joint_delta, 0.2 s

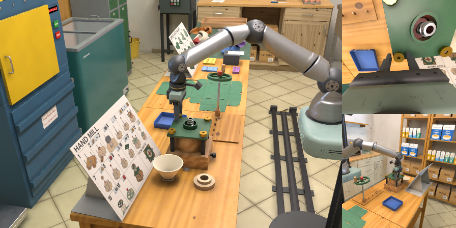R joints 10 57 50 70 -42 71 -138, 657 176 162, 0 0 -100, 4 100 0, 42. Torso joints 576. Base. Camera 382 1473 851, 20 -87 -46, -98 -22 -2

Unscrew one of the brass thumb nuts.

R498499494500504497523500 B500500500
